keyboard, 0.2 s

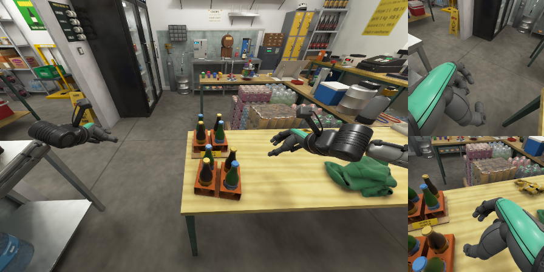R 256 338 371, -49 82 29, 51 0 86, 58, tips 15 10 124, 23 84 125, 6 83 125, -10 41 66, -21 40 59. L -370 345 444, 41 76 50, 77 0 -64, 25, tips 17 -19 106, 17 -75 107, 6 -44 74, -10 -40 66, -21 -39 59. Base. Camera 594, 0 61 79, 100 0 0

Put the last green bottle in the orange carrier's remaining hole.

esc
